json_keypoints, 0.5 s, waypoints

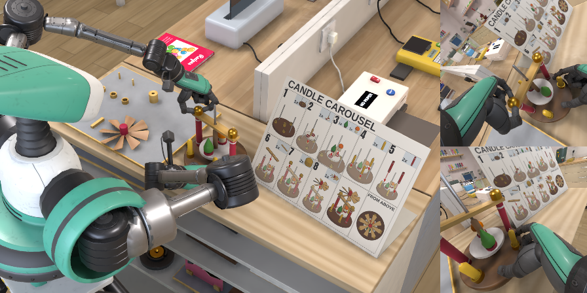R 489 59 29, 59 48 -65, 64 -77 1, 50, tips 23 3 125, 20 93 126, 6 44 73, -9 41 65, -21 39 58. L 538 167 139, 0 0 -100, -88 48 0, 10, tips 18 -29 106, 18 -64 107, 6 -44 63, -10 -42 57, -22 -41 52. Base. Camera -289 -935 1277, 47 57 -68, 77 -64 -1
{"right": {"points": [418.7, 0.9, 107.5, 466.6, 85.7, 29.0, 511.9, 31.7, 30.0], "thumb": [22.7, 3.0, 124.8], "index": [19.7, 93.4, 125.7], "middle": [6.2, 43.5, 72.7], "ring": [-9.5, 40.6, 64.8], "little": [-21.3, 39.2, 58.4]}, "left": {"points": [538.3, 166.3, 259.4, 524.9, 173.9, 139.5, 551.2, 159.7, 139.4], "thumb": [17.9, -29.5, 106.5], "index": [18.3, -64.5, 106.8], "middle": [6.4, -44.3, 63.5], "ring": [-10.3, -41.6, 56.9], "little": [-21.6, -40.9, 51.7]}, "base": [0.0, 0.0, 0.000]}

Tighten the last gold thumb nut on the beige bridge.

{"right": {"points": [420.0, 0.0, 99.0, 466.3, 84.2, 19.1, 510.9, 31.1, 19.2], "thumb": [15.4, 2.9, 124.7], "index": [14.8, 90.2, 125.7], "middle": [6.2, 43.6, 71.7], "ring": [-9.5, 40.7, 65.0], "little": [-21.1, 39.2, 58.4]}, "left": {"points": [541.7, 164.2, 258.0, 539.3, 174.3, 138.1, 544.0, 154.9, 138.0], "thumb": [18.4, -40.0, 101.7], "index": [19.7, -55.2, 102.7], "middle": [6.4, -44.3, 63.3], "ring": [-9.6, -41.1, 57.2], "little": [-21.6, -41.8, 50.7]}, "base": [-0.2, -0.1, 0.000]}
